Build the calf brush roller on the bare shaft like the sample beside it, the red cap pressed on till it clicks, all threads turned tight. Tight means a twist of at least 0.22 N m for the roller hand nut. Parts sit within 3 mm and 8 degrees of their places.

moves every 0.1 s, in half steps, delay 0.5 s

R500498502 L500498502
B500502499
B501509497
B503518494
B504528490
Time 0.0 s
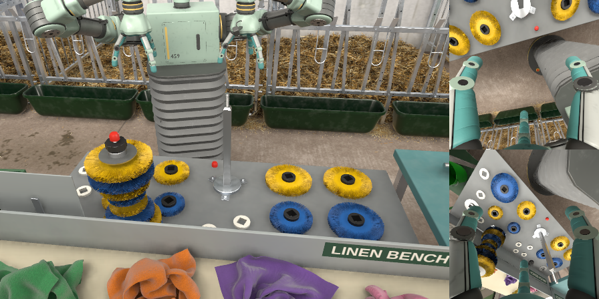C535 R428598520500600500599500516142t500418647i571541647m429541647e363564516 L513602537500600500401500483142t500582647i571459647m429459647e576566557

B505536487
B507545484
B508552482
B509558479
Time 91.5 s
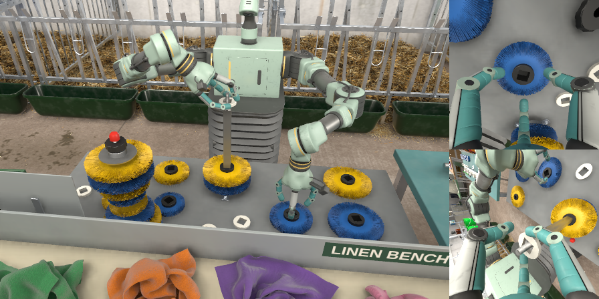C535 R499616481572570503434566535051t500472647i509506647m446531649e417609525 L549686446500600500471500404074t500545647i539478647m462477646e595624501

R500644502
R502650502
R501650504
R499642504
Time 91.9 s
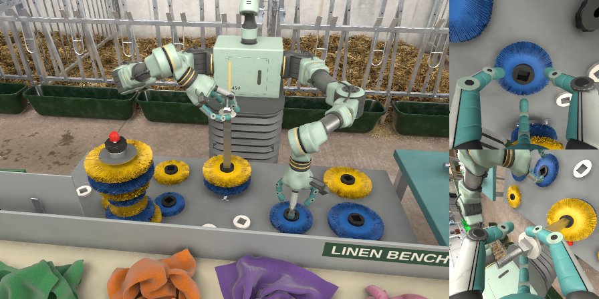C535 R499626481572570503434566535051t500472647i509506647m446531649e415616526 L550685446500600500471500404074t500545647i539478647m462477646e595624501

R499628504
R501602504
R502574502
R502542502
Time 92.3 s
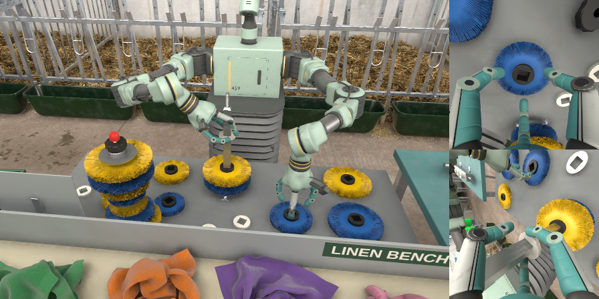C535 R499647481572570503434566535051t500472647i509506647m446531649e411629527 L549686446500600500471500404074t500545647i539478647m462477646e595624501

hold
hold
hold
hold
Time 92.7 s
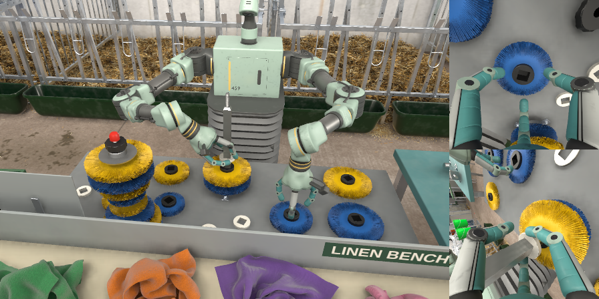C535 R499669481572570504434566535051t500472647i509506647m446531649e410642530 L549686446500600500471500404074t500545647i539478647m462477646e595624501

Ri498497500m497502500
Ri499497499m496502499
Ri499496499m496503499
Ri499499499m496502499
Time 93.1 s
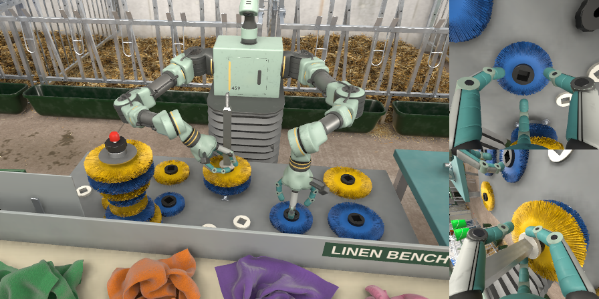C535 R499674481572570503434566535051t500472647i509506647m446531649e410645530 L549685446500600500471500404074t500545647i539478647m462477646e595624501

Rm496502499
Ri499501500m496503499
Rm496502499
Ri500501500m497502499
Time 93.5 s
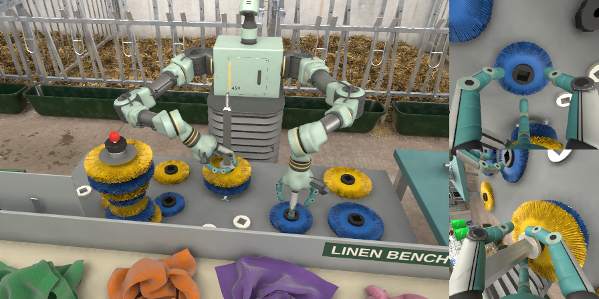C535 R499674481572570503434566535052t500472647i508504647m444532649e410645530 L549686446500600500471500404074t500545647i539478647m462477646e595624501

hold
hold
R486492501t500486500i527516501m526485500 L501508504t500495500i495502500m504503500
R467486502t500483500i532518500m524486500 L501518504
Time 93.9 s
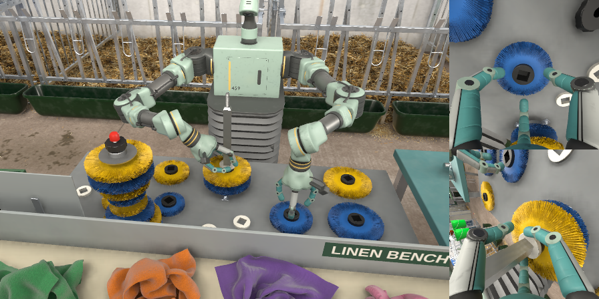C535 R499674481572570503434566535055t500472647i507503646m439535647e410645530 L549686446500600500471500404074t500545647i539478647m462477646e595624501

R437470501i528516500 L503534507500502500500t500495500i495503500
R412458503m512495499 L503542507t500495500i495503500m504502500
R391450509499502506500m508497498 L501540506t500495500i495503500m504502500
R379450519502506513500m502499500 L501534504t500495500i495503500m504502500
R372458532502510521500m499500500 L501520504t500494500i495503500m504502500
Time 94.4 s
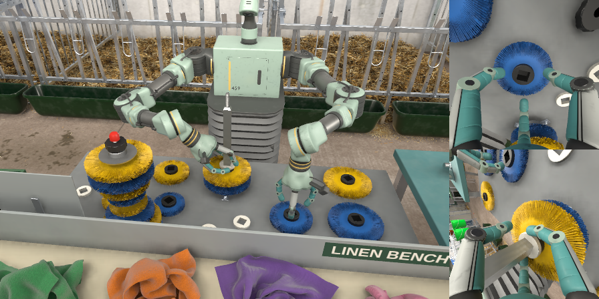C535 R499674481572570504434566535061t500465647i518510648m448530648e410645530 L549686446500600500471500404070t500543647i537478647m463479646e595624501

R371470542505514527500 Lt500494500i495503500m504502500
R368482543506516534500m499501500 Lt500494500i495503500m504502500
R367492539507518538500 Lt500499500i495503500m504502500
R366502523507520540500 Li499501500m504502500
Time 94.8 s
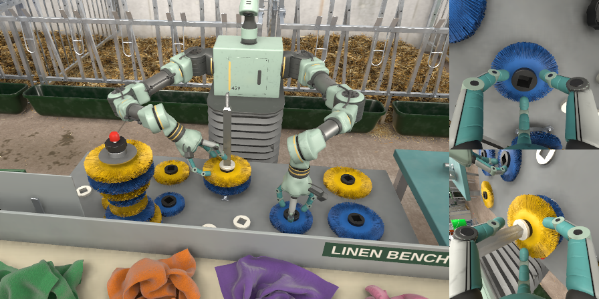C535 R485668481571571503433565536072t500455647i538522647m463522646e404641535 L550693447500600500470500404058t500537647i531482647m467481646e596628501

R367512507507520542500 Lt500488496i487508495m513508496
R370524487507520542500 Lt500476490i474515486m525515487
R373534471507520542500 Lt500469485i465520477m534520479
R380542456507520540500
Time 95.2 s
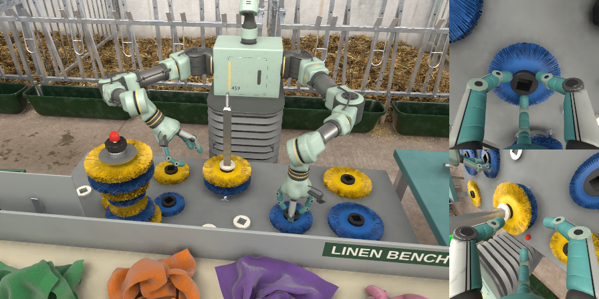C535 R464664487560580500428555542074t500455647i539522647m461522647e394633545 L550694447500600500470500404048t500531647i526484647m471483647e596629501

R386548445507520540500 L502494502
R391552438505518540500 L502480502
R396554433505518540500 L499460504
R400554433505516538500 L495428507
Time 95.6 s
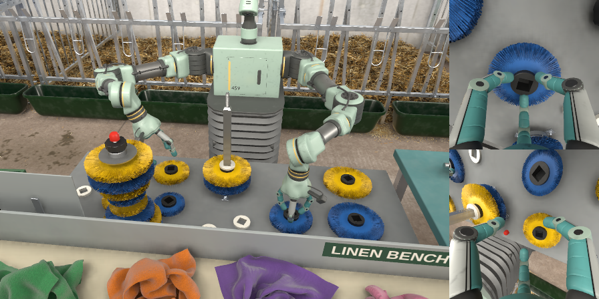C535 R443667488541591497423537552074t500455647i539522647m461523647e389626552 L550695447500600500470500404043t500529646i525486646m473484646e596629501

R408550437504516533500 L487400514500504500500
R426540450503512527500 L475378524500508500500
R444530463502510521500 L461368536500514500500
R467516478501506514500 L449364544500518500500
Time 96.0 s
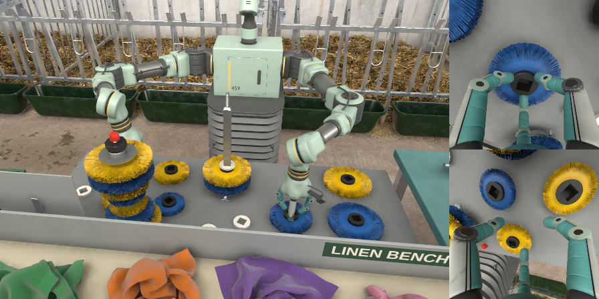C535 R424675479522598498423518561074t500455647i539522647m461523647e391623549 L550694447500600500470500404043t500529646i524486646m474484646e596629501

L445364547500520500500
R496500497 L443364549500520500500
L443364549500520500500
L444362549500520500500
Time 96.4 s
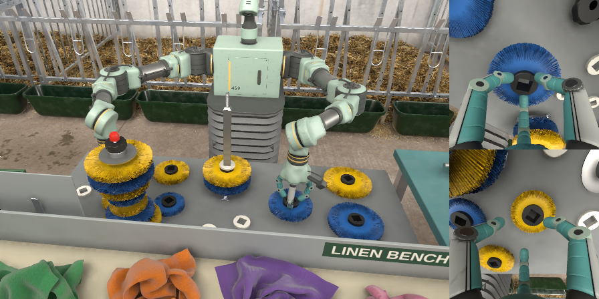C535 R409683469505600500427504568074t500455647i539522647m461523647e397623541 L547679449500600500468500405043t500529646i524486646m474484646e596621501

L447362547500520500500m533521479
L451360544500520500500
L454358541500520500500
L461354534500520500500
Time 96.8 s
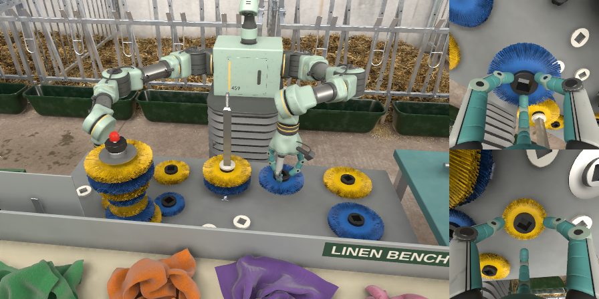C535 R406685467500600500428500569074t500455647i539522647m461523647e400624537 L539658456500600500459500409043t500529646i524486646m474484646e593608502

L470352529500520500500
L480348521500522500500
L482352519500522500500
L468370531500524502500
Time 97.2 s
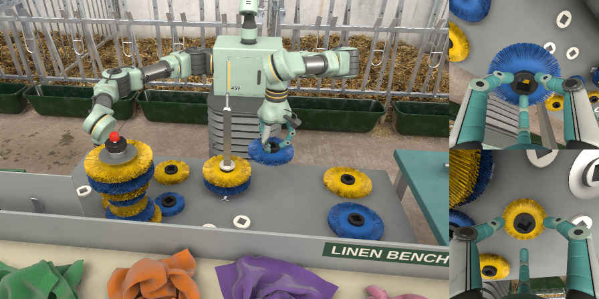C535 R406685467500600500428500569074t500455647i539522647m461523647e400624537 L530637463500600500449500414043t500529646i524486646m474484646e586593505

L444398549500524502500
L423438567500524500500
L411470576500520500500
L407492579500518500500t500472487m532522479e453498512
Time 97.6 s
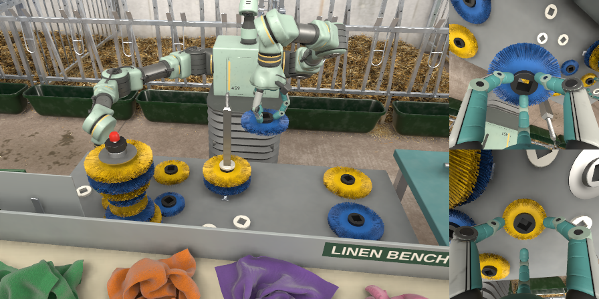C535 R406685467500600500428500569074t500455647i539522647m461523647e400624537 L525615467501600500440500420043t500529646i524486646m474484646e576578512

L409502577500516500500
L423504567500514500500
L440504554500510500500
L463502536
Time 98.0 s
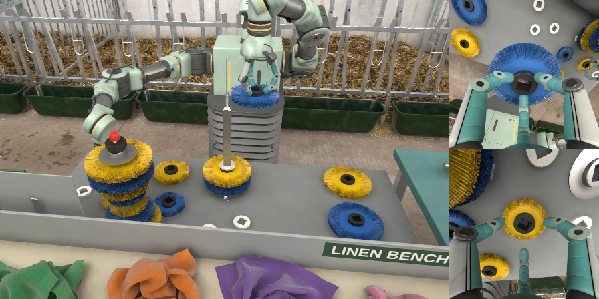C535 R406685467500600500428500569074t500455647i539522647m461523647e400624537 L516599473500600500430500429043t500529646i524486646m474484646e562568520

hold
L498498510500502502500
L503498505
hold
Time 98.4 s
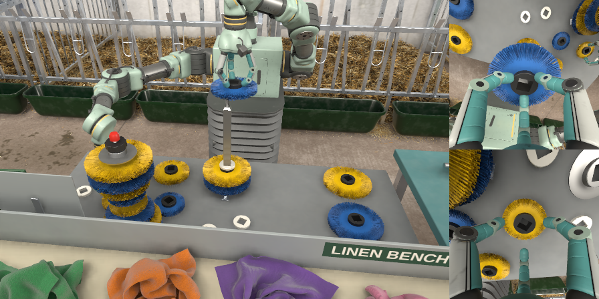C535 R406685467500600500428500569074t500455647i539522647m461523647e400624537 L502599485500600500424500435043t500529646i524486646m473485646e556567522

hold
hold
hold
L506498503
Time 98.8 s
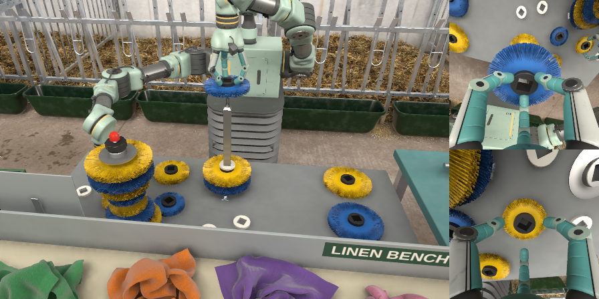C535 R406685467500600500428500569074t500455647i539522647m461523647e400624537 L498599488500600500423500436043t500529646i524486646m473485646e553567523

hold
hold
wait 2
L503514505502500500500
L501534504504500501500
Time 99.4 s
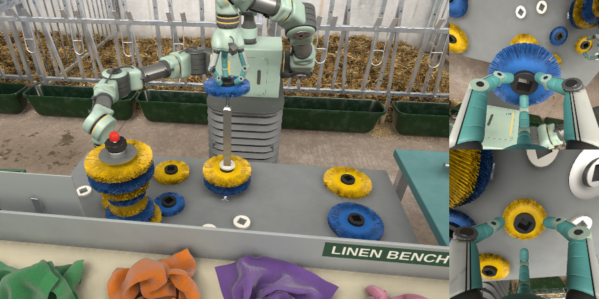C535 R406685467500600500428500569074t500455647i539522647m461523647e400624537 L498600488500600500423500437043t500529646i524486646m473485646e554567523

L501562504
L502578502
L504580503
L504572503
L504562503
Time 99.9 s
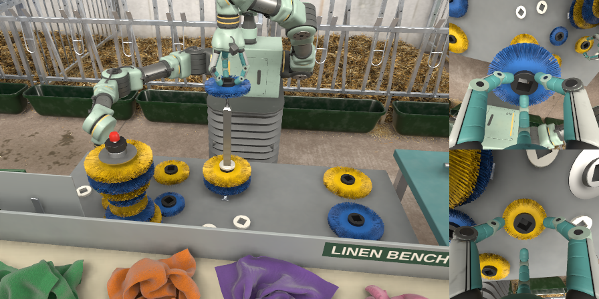C535 R406685467500600500428500569074t500455647i539522647m461523647e400624537 L499600488500600500423500437043t500529646i524486646m473485646e554567523

L501556504
L497552506i468520479m533522478
L492546509
L490530508
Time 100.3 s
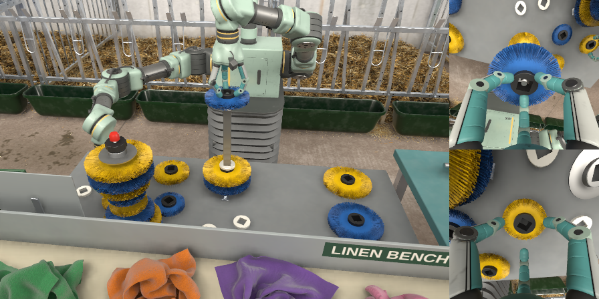C535 R406685467500600500428500569074t500455647i539522647m461523647e400624537 L498611488500600501423501437043t500529646i524486646m473485646e559573517

hold
hold
hold
hold
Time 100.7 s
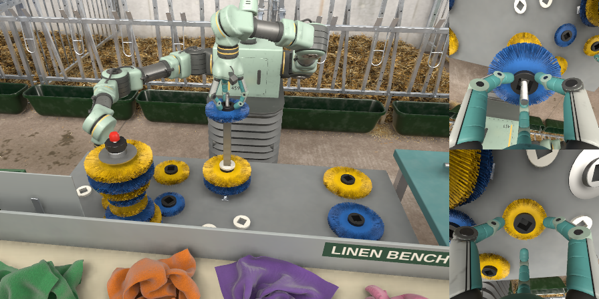C535 R406685467500600500428500569074t500455647i539522647m461523647e400624537 L498620488500600501423500436043t500529646i524486646m473485646e562579512

hold
Lt500513501i499500500m495498500
Lt500525502m483491502
Lt500529502i499500500m483490502
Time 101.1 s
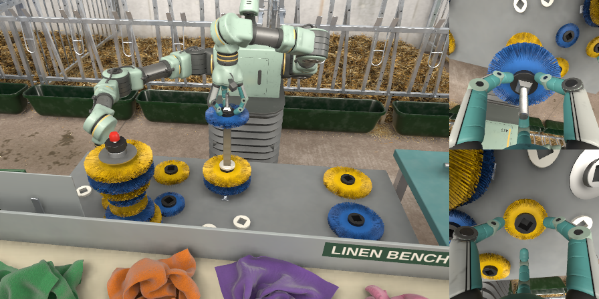C535 R406685467500600500428500569074t500455647i539522647m461523647e400624537 L498624488500600501423500436043t500529646i525486646m474484646e562582511

Lt500525499m483490501
Lt500508499m487492499
L501498504t500497499m492495498
Lt500493500m497498499
Lm500500499
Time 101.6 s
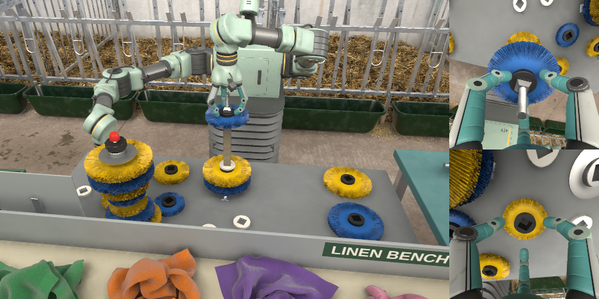C535 R406685467500600500428500569074t500455647i539522647m461523647e400624538 L497624488500600501423501436062t500544648i529484647m466480647e562582511

hold
Lt500499500
hold
Li494503499
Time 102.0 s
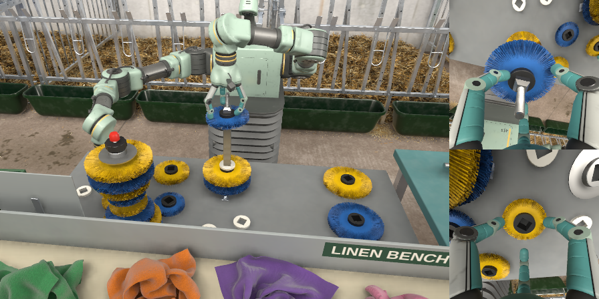C535 R406685467500600500428500569074t500455647i539522647m461523647e400624538 L497625488500600501423501436083t500556647i530482647m451471647e562582511

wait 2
L502496502501500504500
L504494503504500511500
L506492501508500522500
L508492501513500531500e546546472
L508490501514500537500
L510490500515500541500
L510490500517500544500
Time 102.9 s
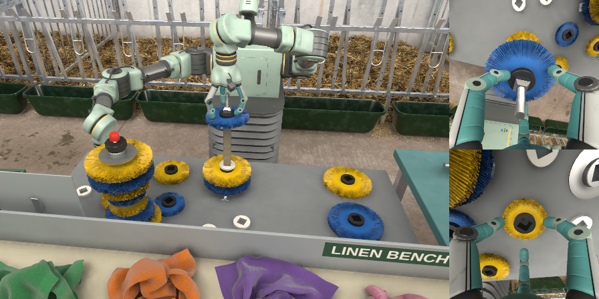C535 R406685467500600500428500569074t500455647i539522647m461523647e400624537 L497624488499600501423500436080t500553647i530483648m452471646e562582511

L512490500517502544500
L512490500517500544500
L512492500517500544500
L513496498517500544500
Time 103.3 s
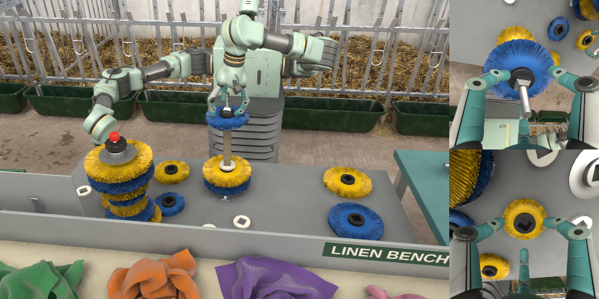C535 R406685467500600500428500569074t500455647i539522647m461523647e400624537 L498624488484598507423492436080t500553647i530483648m452471646e569587507

L513506498517500544500
L510540500514500537500
L508576499512500526500
L504608503
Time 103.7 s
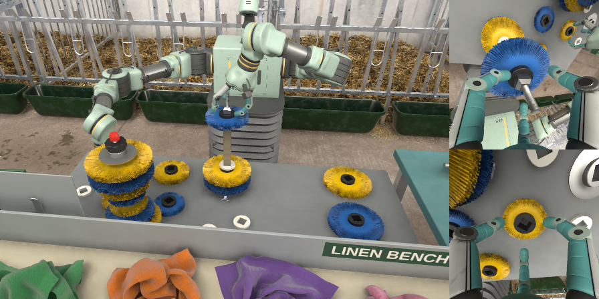C535 R406685467500600500428500569074t500455647i539522647m461523647e400624537 L499622488462591515426480435080t500553647i530483648m452471646e579597503

L502624502503502509500
L499630504
L499632504e517602505
L499626504e509592506
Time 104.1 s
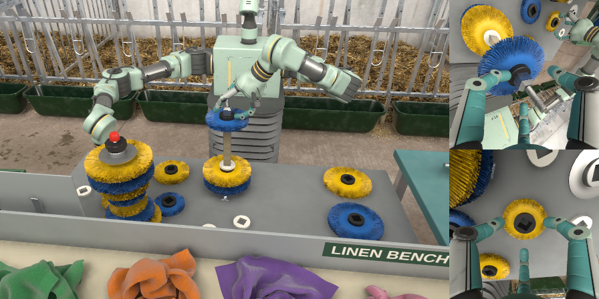C535 R406685467500600500428500569074t500455647i539522647m461523647e400624537 L500624487444580522432470433079t500553647i529483647m452471646e588609501

L499616504500500500500e508588510
L499592504e506568509
L501566504e503546507
L510534500
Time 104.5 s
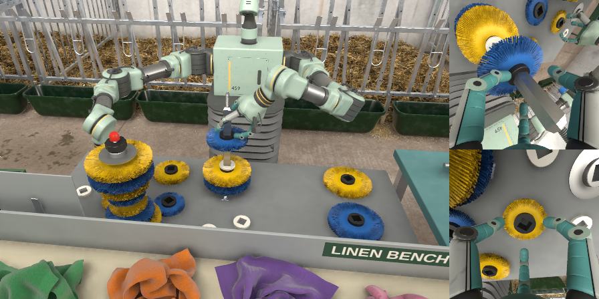C535 R406685467500600500428500569074t500455647i539522647m461523647e400624537 L500643487440576524433468433079t500553647i529483647m452471646e593625500

L523512494
L543488485
L560472480
L560466480t500501500
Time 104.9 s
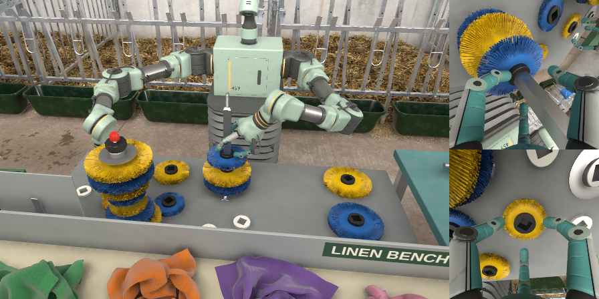C535 R406685467500600500428500569074t500455647i539522647m461523647e400624537 L500660487440576524433468433079t500553647i529483647m452471646e595639501

L551468485t500502500
L532478492t500503500m499500501
hold
hold
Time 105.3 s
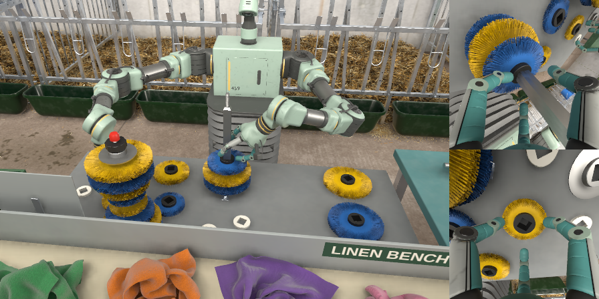C535 R406685467500600500428500569074t500455647i539522647m461523647e400624538 L504663486440576524433468433076t500553647i525485647m452471646e598641502

Lm500501500
hold
hold
Lt500477500i493504502m490494500
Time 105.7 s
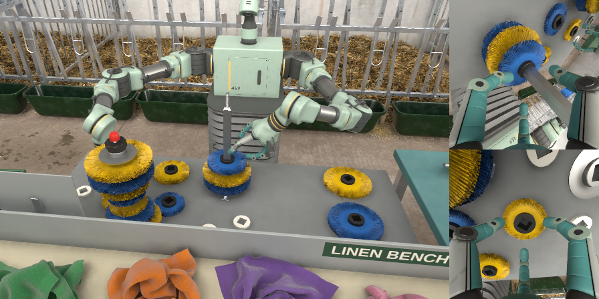C535 R406685467500600500428500569074t500455647i539522647m461523647e400624537 L511658483440576524433468433078t500555647i525485647m452471646e603637503

Lt500478500
Lt500479500i493504502m491494500
Lt500489499i492505500m493496499
Li490506499m495497500
Li490506498
hold
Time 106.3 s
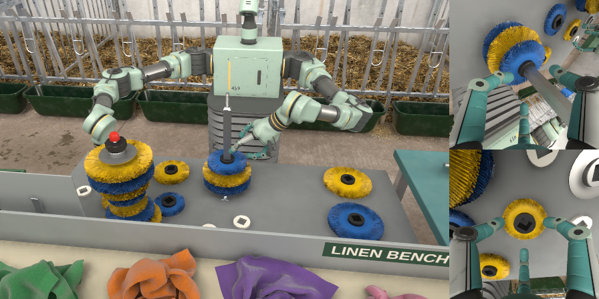C535 R406685467500600500428500569074t500455647i539522647m461523647e400624537 L512658483440576524433468433076t500551647i524486647m450471647e604637504

hold
Li498501499
hold
hold
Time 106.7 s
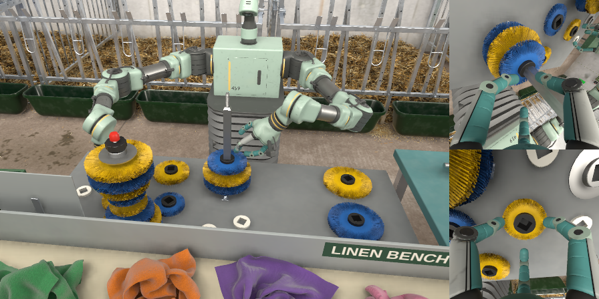C535 R406685467500600500428500569074t500455647i539522647m461523647e400624537 L512658483440576524433468433062t500529647i514492649m439464647e604637504

hold
L502498500
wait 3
L513486496
L526480488
L541490463493500503500
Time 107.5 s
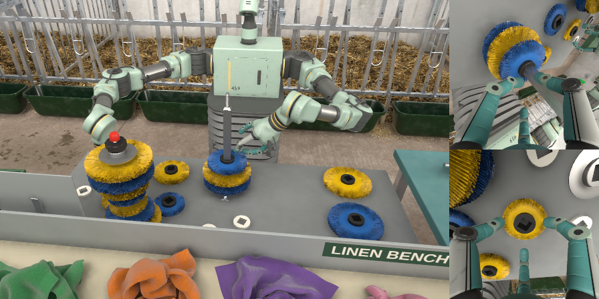C535 R406685467500600500428500569074t500455647i539522647m461523647e400624537 L512658483440576524433468433057t500528646i507496647m437463647e604637504

L548512437487500506500
L544544412478500508500
L536568399474500512500
L529586393470502511500
L526592391468502510500
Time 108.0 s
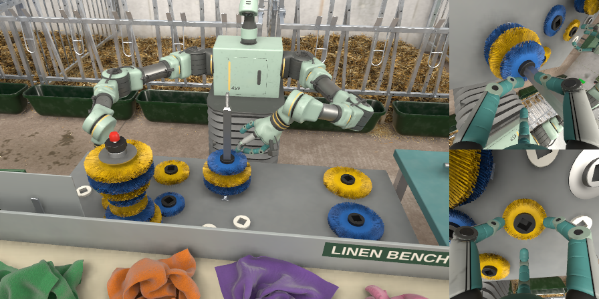C535 R406685467500600500428500569074t500455647i539522647m461523647e400624537 L513656482440576524433468433057t500528646i507496647m437463647e604636504

L523594392468502510500
L523592392467500512500
L523590396470500511500
L522584402472500511500
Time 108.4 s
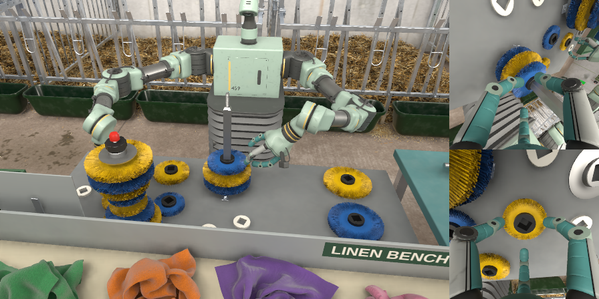C535 R406685467500600500428500569074t500455647i539522647m461523647e400624537 L520663468436575516435458437057t500528646i507496647m437463647e607637505

L516568420476500508500
L515552440481500507500
L508528465
hold
